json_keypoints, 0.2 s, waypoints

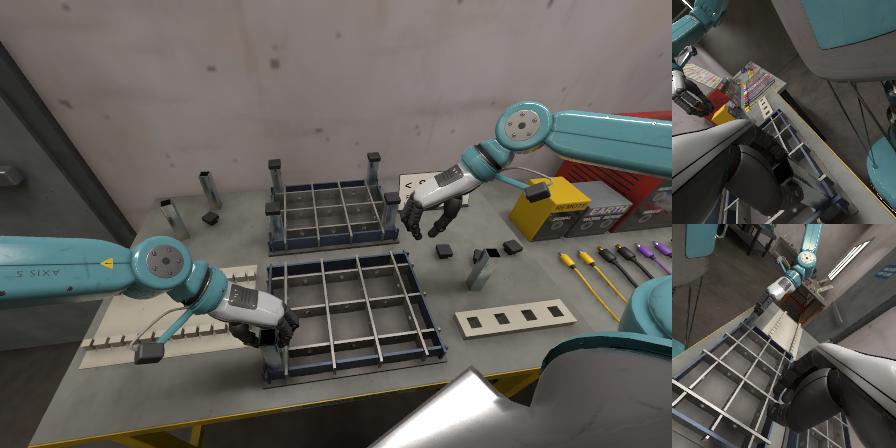R 345 -377 226, 0 0 -100, 49 87 0, 11, tips 16 34 124, 21 60 125, 4 60 125. L 345 -50 135, -5 -2 -100, 39 92 -4, 24, tips 15 -26 124, 21 -65 125, 5 -66 125. Base. Head -31 44. Camera 112 -42 606, 62 -37 -70, -51 -86 0
{"right": {"points": [345.5, -377.8, 345.8, 337.5, -391.1, 225.8, 353.0, -363.8, 225.8], "thumb": [15.6, 33.6, 123.9], "index": [21.3, 60.1, 125.1], "middle": [4.0, 60.0, 124.8]}, "left": {"points": [351.3, -48.2, 254.4, 353.6, -30.0, 133.7, 336.3, -71.0, 135.4], "thumb": [14.5, -26.3, 123.9], "index": [20.8, -65.3, 125.3], "middle": [4.8, -66.2, 125.4]}, "base": [0.0, 0.0, 0.000], "head": [-0.537, 0.769]}

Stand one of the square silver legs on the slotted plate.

{"right": {"points": [345.0, -377.6, 345.7, 337.1, -390.4, 225.6, 352.4, -363.3, 225.7], "thumb": [15.7, 33.9, 124.0], "index": [21.3, 59.5, 125.3], "middle": [4.0, 59.7, 124.9]}, "left": {"points": [351.0, -48.1, 244.0, 350.1, -36.9, 123.7, 338.7, -64.0, 124.8], "thumb": [16.9, -49.2, 116.9], "index": [20.2, -49.9, 120.4], "middle": [4.9, -58.8, 122.9]}, "base": [-0.1, 0.0, 0.000], "head": [-0.535, 0.769]}
